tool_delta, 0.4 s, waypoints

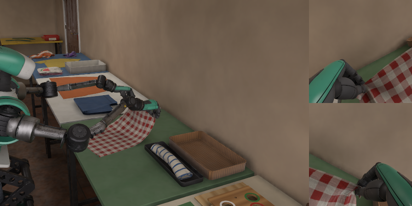R 14 630 1587, 28 86 43, 79 -46 41, 0, tips 14 42 126, 20 54 126, 4 50 126, -12 47 122, -28 49 109. L -120 632 1768, 43 90 -4, -83 37 -42, 0, tips 13 -42 125, 17 -55 126, 3 -52 126, -13 -47 122, -27 -49 109. Base. Camera 768, 1 33 94, 100 -3 0

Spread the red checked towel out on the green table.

R499502504498501500500t504530486i500480492m501492496r500500500l500501500 L498497503501500500500t504471487i502517493m502509495r500500500l500499500 B500500500
